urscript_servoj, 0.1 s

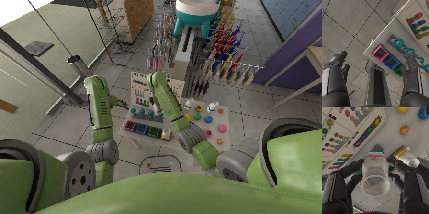R joints -25 -11 72 50 123 144 -61, 470 -16 208, 0 0 -100, -88 -48 0, 48, tips 19 -32 146, 18 33 146, -18 33 146, -18 -32 146. L joints 10 -28 86 52 124 143 -135, 458 264 216, 0 0 -100, 36 -93 0, 126, tips 18 74 147, 18 -74 147, -18 -74 147, -18 74 147. Torso joints 756. Base. Camera 99 -5 845, 50 -4 -87, -8 -100 0
servoj([-0.4372, -0.1979, 1.2520, 0.8810, 2.1439, 2.5159, -1.0563]) # right
rq_move(157) # right
set_thumb([0.019, -0.032, 0.146]) # right
set_index([0.018, 0.033, 0.146]) # right
set_middle([-0.018, 0.033, 0.146]) # right
set_ring([-0.018, -0.032, 0.146]) # right
servoj([0.1755, -0.4840, 1.5041, 0.9062, 2.1621, 2.4943, -2.3615]) # left
rq_move(0) # left
set_thumb([0.018, 0.074, 0.147]) # left
set_index([0.018, -0.074, 0.147]) # left
set_middle([-0.018, -0.074, 0.147]) # left
set_ring([-0.018, 0.074, 0.147]) # left
set_torso([0.756])
set_base([0.000, 0.000, 0.0000])

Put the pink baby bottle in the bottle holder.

servoj([-0.4385, -0.2005, 1.2548, 0.8828, 2.1426, 2.5175, -1.0562]) # right
rq_move(187) # right
set_thumb([0.019, -0.019, 0.143]) # right
set_index([0.018, 0.013, 0.142]) # right
set_middle([-0.018, 0.013, 0.142]) # right
set_ring([-0.018, -0.012, 0.141]) # right
servoj([0.1757, -0.4865, 1.5054, 0.9078, 2.1614, 2.4943, -2.3620]) # left
set_base([0.011, -0.011, 0.0870])
